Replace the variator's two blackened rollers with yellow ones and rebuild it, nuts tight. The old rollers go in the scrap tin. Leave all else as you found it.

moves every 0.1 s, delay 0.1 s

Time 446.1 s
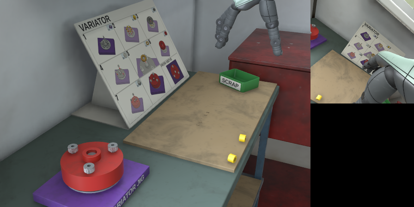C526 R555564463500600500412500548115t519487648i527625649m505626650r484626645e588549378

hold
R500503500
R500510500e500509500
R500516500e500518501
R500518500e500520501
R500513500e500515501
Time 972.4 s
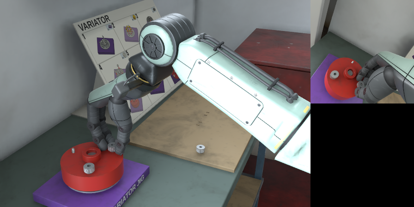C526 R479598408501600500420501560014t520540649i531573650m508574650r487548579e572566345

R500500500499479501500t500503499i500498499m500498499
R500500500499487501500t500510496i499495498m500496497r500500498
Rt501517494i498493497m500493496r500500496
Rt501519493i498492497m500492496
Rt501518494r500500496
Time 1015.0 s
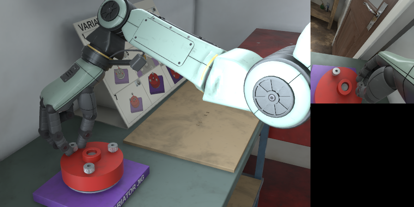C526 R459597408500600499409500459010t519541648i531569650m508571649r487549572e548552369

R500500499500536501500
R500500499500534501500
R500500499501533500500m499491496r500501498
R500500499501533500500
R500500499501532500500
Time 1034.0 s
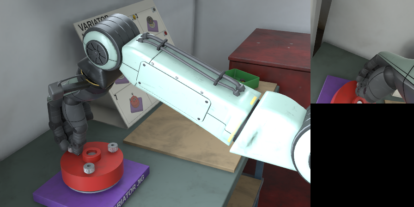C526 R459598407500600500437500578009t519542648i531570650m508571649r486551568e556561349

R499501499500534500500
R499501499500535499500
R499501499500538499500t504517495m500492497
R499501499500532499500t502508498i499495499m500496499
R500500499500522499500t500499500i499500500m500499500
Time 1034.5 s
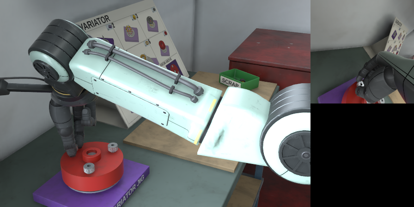C526 R459598407499600500499500600009t519542648i531570650m508571649r486551568e544556349

R500499500500507499500i500501500m500501500
R500497501500492499500t500499500
R500496501500478500500i500501500m500501500
R501498500500468500500t500499500i500501500m500501500
R501499500500464500500t500497499i500504499m500504499
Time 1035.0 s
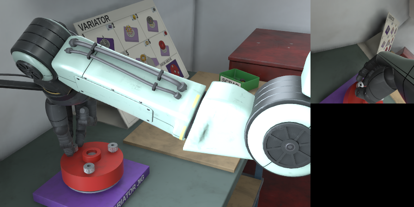C526 R459597407500600500501500600014t519540649i531572650m508573650r486551568e543555349

R500499500500464501500
R500500501500465501500i500502500
R500500501500467501500t500499500i500501500m500500501r500498505
R500500501500467501500t500499501r500497508
R501500500499467500500r500497508
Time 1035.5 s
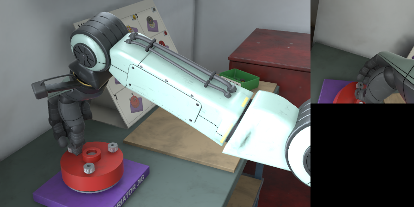C526 R459597407500600500438500579021t519537648i531576650m508577649r486551569e556561349

R501500500499468500500r500499506
R500500501499469501500
R501500501499469501500
R501500501500468500500t499497501
R501501501500467500500
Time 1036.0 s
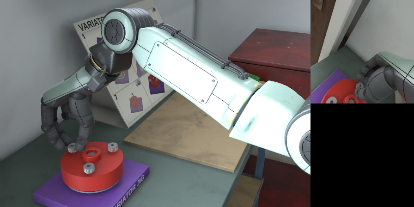C526 R459596407500600500404500529019t520538648i531576650m508576650r486548578e557560355

R501501500499465500500
R500500501499464500500t500501500m500499500r500500502
R499499501499462500500t501506500i500497501m500495500
R500499501499460500500t501507500i500496501m500495500
R500500501499467500500t500507500i500495500m500495500
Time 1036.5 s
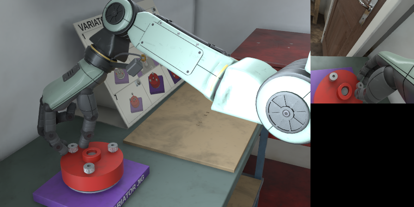C526 R459597407500600501408500462019t519537649i531576650m508575650r486548579e549553368

R500502501499477499500t500501499i500493499m500499499
R501503500499492499500i500493500
R501502500499509500500t500507498i499498499m500497499
R501501500500523500500t501516496i499496498m500494498r500500497
R501501500500533500500t502522494i498494497m500491497
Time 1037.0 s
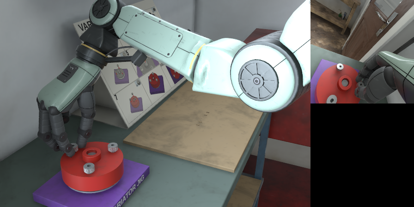C526 R459598408500600500422500437012t520539649i531569651m508572649r486548580e544548374

R500501499500537500500t502522493i498491497m500489496r500500496
R500501498500537500500r500500496
R500501498500536500500i498490496
R499501499500535500500t503520493m499489495r500500497
R499501499500534500500r500501497
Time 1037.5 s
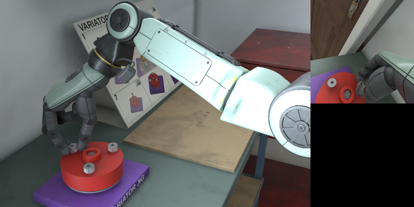C526 R460598407500600500400500498009t519543649i531570650m509572650r486549574e555558361

R500500499501533500500
R500500499501532500500i498491497r500501497
R499501499500532500500
R499501499500532500500r500501497
R499500499501532500500
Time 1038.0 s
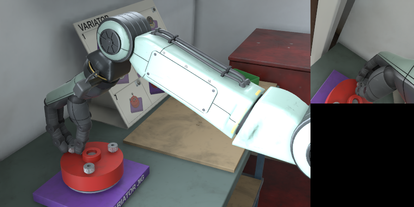C526 R459598407500600499418501557009t519543649i531570650m508571650r486550570e558561351

R499500499501532500500
R499501499500533500500t503520493r500501499
R499501500500534500500
R499500500500536499500
R499500500500538499500
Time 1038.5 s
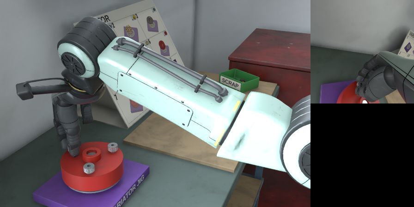C526 R459598407499600500466500594009t520543649i531570650m508571650r486551568e551559348

R499500500501535499500t502512497i498494498m500493498
R499500500501525499500t500502500i500499500m500499500
R500499500500512500500t500499500i500501500m500501500
R500497500500496500500
R500496501500482500500t500500499i500501499m500501499
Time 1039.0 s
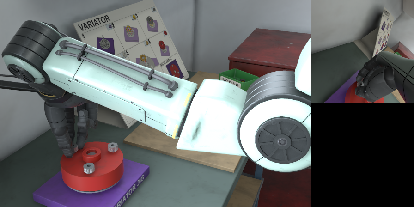C526 R459598407500600500517500598012t520541649i532571650m508573650r486551568e539553349

R501497501500470500500t500500499
R501499500500464500500t500497500i500504500m500504500
R501500500500464500500t500495500m500505500r500498505
R500500501500465501500m500504500r500499506
R500500501500466501500t500498500i499501500m500501500r500499506
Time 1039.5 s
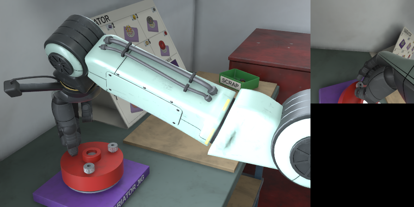C526 R459597407501600500464500593019t520538649i532575650m508577650r486551568e551559348

R501500500500467501500m500498500r500499507
R501500500499467501500m500498500
R501500501499468500500r500499505
R500500501500468500500
R500501501499468501500t498498500
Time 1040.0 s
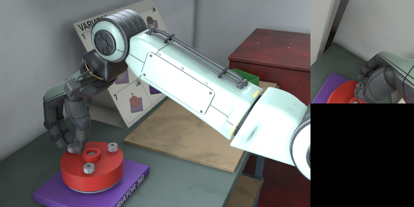C526 R459596407501600500416500554019t521538649i531576650m508576650r486549578e558561352

R501501500499468501500
R501501500499468500500t498497500
R501501501499466500500
R501500502499464500500
R500499501499462500500t500503500i500497500m500497500
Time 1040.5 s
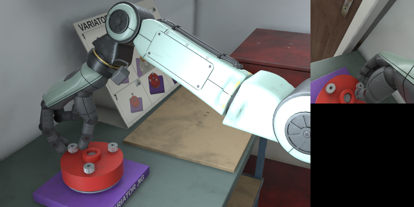C526 R459597407500600501400500494021t519536648i531576650m508576650r486549580e554558361

R499499500499461500500t501505500i500495500m500495500
R500500501499464500500m500495500
R501502501499474500500t500501500i500495500m500495500
R501503501499485499500t500499500i500495500m500498500
R501502500500493499500t500505499i500498499m500498499
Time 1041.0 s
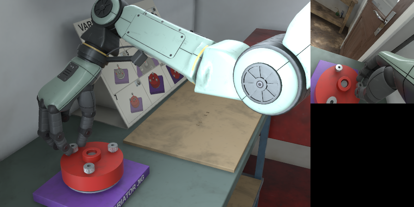C526 R459597408499600500424500435014t520539649i531572650m508571650r486549580e543547374

R501501500t501513496i499495497m500495497r500500497
Rt502519494i498492496m500492496r500500496
hold
R501500500500504500500r500500497
R501500500500511500500t501516495r500500497
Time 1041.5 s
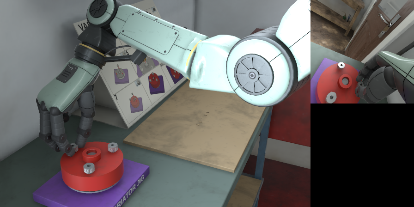C526 R459598408500600500428500430010t520541648i531570649m508571649r486549576e541545376

R501500499500520500500r500500497
R501500499500530500500m499491496r500501497
R501500499500536500500r500501497
R501500499500537500500
R500501499500536500500r500501497
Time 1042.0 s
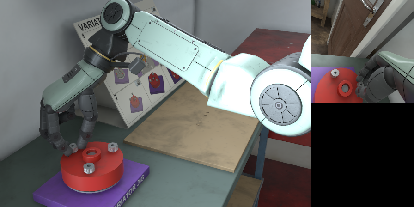C526 R459598408500600500405500467010t519542648i531570649m508571649r486549572e550554367

R500501499500534500500
R500500499501534500500
R500500499501533500500t503516495r500501498
R500500499501532500500
R500500499501532500500
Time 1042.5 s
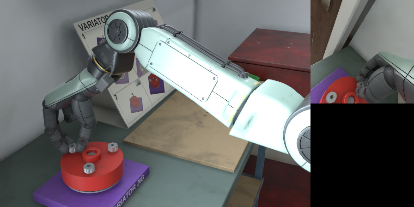C526 R459598407500600500405500532010t519542648i531570649m508571649r486551568e558561355

R500500499500532500500
R500500499500531500500
R500500499501531500500
R500500499501533500500
R499500499500534499500
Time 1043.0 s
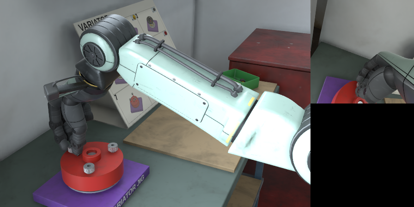C526 R459598407499600500440500580010t519542648i531570649m508571649r486551567e556561349

R499500499500534499500
R499500499500536499500
R499500499500536499500t502512496i499494498m500493497
R499500499500528499500t501504499i500498499m500498499
R500500499500517499500t500499500i500501500m500501500
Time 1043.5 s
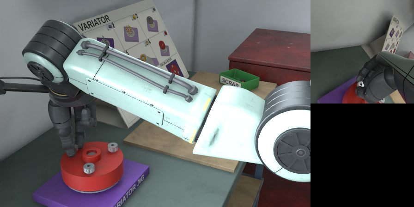C526 R459598407499600500504500600010t519542648i531570649m508571649r486551567e543555349

R500498500500501499500
R500496501500486500500t500499500i499501500
R500496501500473500500t500499500m500501500
R501498500500465500500t500498500i500502500m500502500
R501499500500463500500
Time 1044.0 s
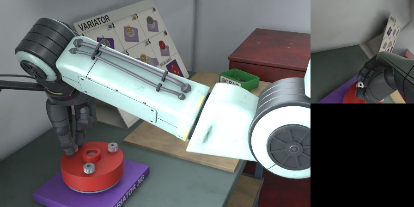C526 R459597407500600500496500600014t519539648i530572649m508573650r486551567e544556349

R501500500500464501500
R500501500500466501500i500501500m500501500r500499502
R500501501500467500500t500499500i500501500m500501500r500499506
R500499501499467501500i500502500m500502500r501497508
R501500500499468501500r500498508
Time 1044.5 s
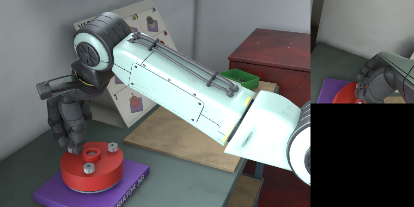C526 R459597407501600501434500575018t519538648i531575649m508575650r486550569e556561350

R501500501500469501500r500499506
R501500501499468500500
R501500501499468500500t500497501
R501501500499468500500
R500501500499467500500t500496501
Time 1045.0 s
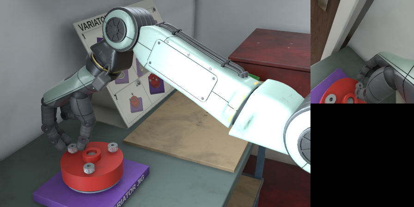C526 R459596407500600501403500523018t520539648i531576650m508576650r486549578e557560356

R500501501499464500500
R500500501499463500500t500501500i500499500m500498500r500500501
R500499501499462500500t500505500i500496500m500496500
R500500501499462500500t500506500m500496500r500500501
R500501501499470500500t500505500i500496500m500495500
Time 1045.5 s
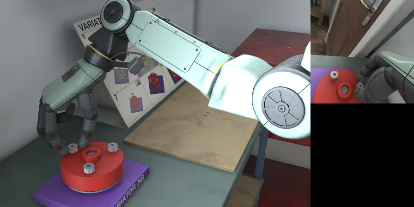C526 R459597408500600501410500457019t520537649i531575650m508575650r486549579e548552369

R501503501499483500500t500500499i500496500m500495500
R501503500499499499500i500501500m500499500
R501502499500514499500t500508498i499498499m500499499r500500499
R501501499500527500500t501516496i499495498m500496497r500500496
R501500499500535500500t502520494i498491497m500492496
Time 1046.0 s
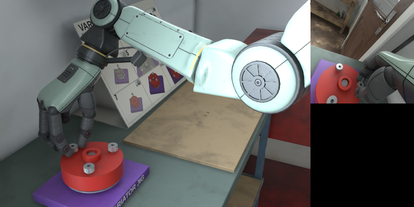C526 R459598408500600500420500440013t519539648i531572650m508571650r486549579e544548373

R501500499500537500500r500500496
R500500498500537500500r500500497
R500500498500536500500t503516495r500500497
R500500498500534501500m499491496r500501497
R499500499501533501500r500501497
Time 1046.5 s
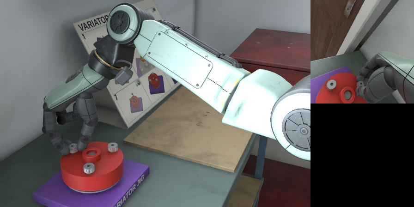C526 R460598408501600499400501503010t519543648i530572649m508571649r486549574e555558360

R499500499501533500500
R499500499501532500500r500501497
R499500499500532500500
R499500499500532500500
R499500499501532500500r500501498
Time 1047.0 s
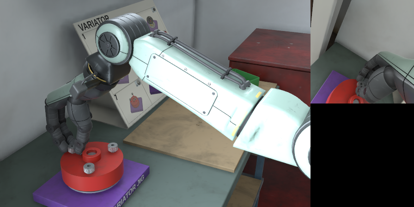C526 R460598407500600499421500561009t519543648i530572649m507571649r486550569e558562351

R499500499501533500500
R499500499500533499500
R499500499500534499500
R499500500501536499500
R499500500501538500500t503515495m500493497
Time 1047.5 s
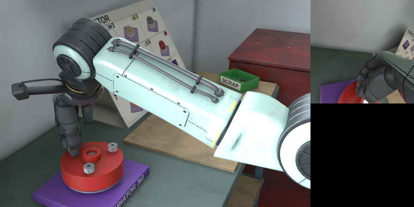C526 R459598407500600499471501596009t519543648i530572649m507571649r486551567e550559348

R499500500500532500500t501507498i499496499m500497499
R499499500500521499500t499500500i500501500m500501500
R500498500500505499500t500499500
R500496501500490499500i500501500m500501500
R500495501500477500500t501499500i500501500
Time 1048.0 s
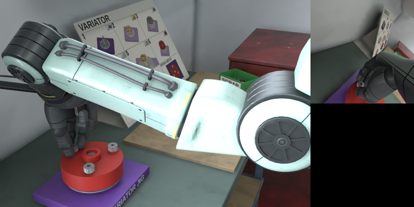C526 R459598407500600500516500599013t518541648i531573650m507572650r486551567e539553349

R501498501500467500500t500499500i500502500m500502500
R501500501500463500500t500498500
R500500500500464501500i500501500
R500500500500466501500
R501500500500467501500t500499500m500501500r500499502
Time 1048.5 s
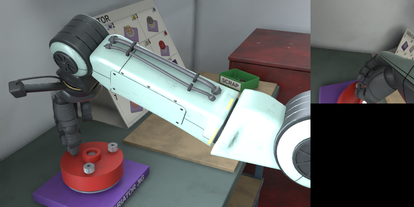C526 R459597407501600500459500591017t519538649i531575650m507574649r486551567e552560349

R501500501499467501500t500499500r500499506
R501500501499467501500t500498500i500501500m501501500r500497508
R500500501500468501500t500498500m501501500r500498507
R500500500500468500500r500499505
R501500500499468500500
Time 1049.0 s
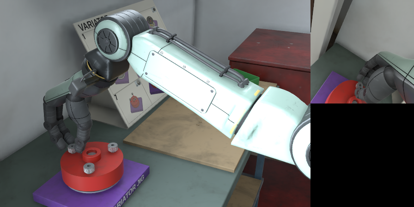C526 R459597407500600501413500550018t520538648i531576650m508575650r486548575e558561352

R501500500499468500500t499497501
R501501501499467500500t499496501
R501501501499465500500t499496501
R500500501499464500500t500499500r500500502
R500500501499462500500t500505500i500496500m500496500
